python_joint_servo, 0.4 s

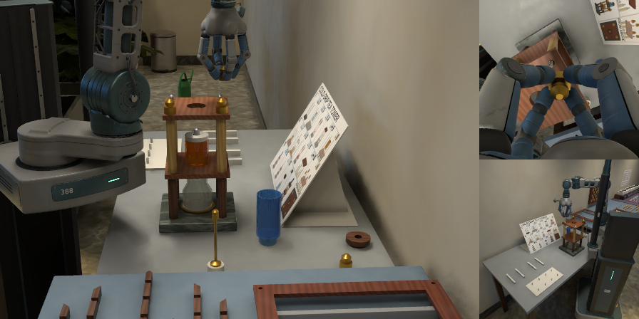R joints -40 -60 -1 100 2 81 114, 139 424 1086, 1 0 -100, 96 -29 1, 21, tips 0 -19 156, 20 0 157, 0 20 156, -20 0 157. Torso joints 583. Base. Camera 1445 -501 1459, -75 56 -35, 60 80 0
arm.servo_j([-0.691, -1.046, -0.012, 1.743, 0.041, 1.408, 1.987])
arm.gripper.move(0.021)
arm.move_thumb(0.000, -0.019, 0.156)
arm.move_index(0.020, 0.000, 0.157)
arm.move_middle(0.000, 0.020, 0.156)
arm.move_ring(-0.020, 0.000, 0.157)
torso.move(0.583)
base.move(0.000, 0.000, 0.000)

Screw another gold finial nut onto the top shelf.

arm.servo_j([-0.668, -1.107, -0.002, 1.751, 0.010, 1.392, 1.543])
arm.gripper.move(0.006)
arm.move_thumb(0.000, -0.009, 0.152)
arm.move_index(0.003, 0.000, 0.148)
arm.move_middle(0.000, 0.004, 0.148)
arm.move_ring(-0.001, 0.000, 0.148)
